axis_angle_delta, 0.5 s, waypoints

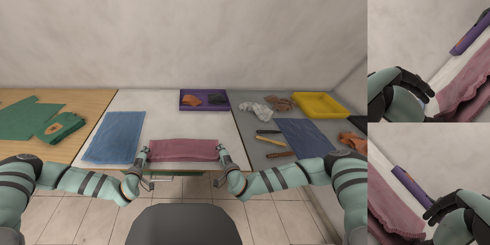R 403 -178 857, 58 5 -81, 81 7 58, 34, tips 13 16 104, 17 63 105, 4 62 105. L 390 183 858, 59 -3 -81, -81 5 -59, 34, tips 13 -16 104, 17 -63 105, 3 -62 105. Base. Head 0 45. Camera 105 0 1437, 66 0 -75, 0 -100 0

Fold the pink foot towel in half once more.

right position: -1.7 -0.4 2.6; rotation: -0.10 0.85 0.52 6.9; gripper: 3.3; thumb: 0.0 0.2 0.0; index: 0.0 0.0 0.0; middle: 0.0 0.0 0.0
left position: -1.5 0.1 2.5; rotation: 0.04 0.88 -0.48 6.9; gripper: 3.3; thumb: 0.0 0.0 0.0; index: 0.0 0.1 0.0; middle: 0.0 0.1 0.0
base: 0.0 0.0 0.0
head: -0.1 0.0
